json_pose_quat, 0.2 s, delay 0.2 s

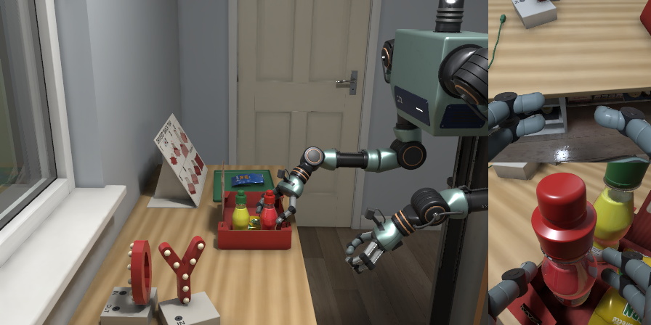R 485 -107 848, 62 47 -63, 60 -80 0, 65, tips 0 -42 145, 12 40 147, -12 40 146. L 332 222 878, 75 -12 -65, -19 -98 -4, 44, tips 0 31 129, 12 -30 130, -12 -30 131. Base. Camera 661 1237 1485, -7 -94 -32, -100 7 1
{"right": {"position": [0.485, -0.107, 0.848], "rotation": [0.136, -0.857, -0.284, -0.409], "gripper": 0.065, "thumb": [0.000, -0.042, 0.145], "index": [0.012, 0.040, 0.147], "middle": [-0.012, 0.040, 0.146]}, "left": {"position": [0.332, 0.222, 0.878], "rotation": [0.024, 0.904, -0.096, 0.415], "gripper": 0.044, "thumb": [0.000, 0.031, 0.129], "index": [0.012, -0.030, 0.130], "middle": [-0.012, -0.030, 0.131]}, "base": [0.000, 0.000, 0.000]}

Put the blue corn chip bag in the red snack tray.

{"right": {"position": [0.475, -0.114, 0.858], "rotation": [0.136, -0.857, -0.284, -0.408], "gripper": 0.068, "thumb": [0.000, -0.043, 0.145], "index": [0.012, 0.042, 0.147], "middle": [-0.012, 0.042, 0.146]}, "left": {"position": [0.332, 0.221, 0.878], "thumb": [0.000, 0.031, 0.130], "index": [0.012, -0.029, 0.131]}, "base": [0.000, 0.000, -0.001]}
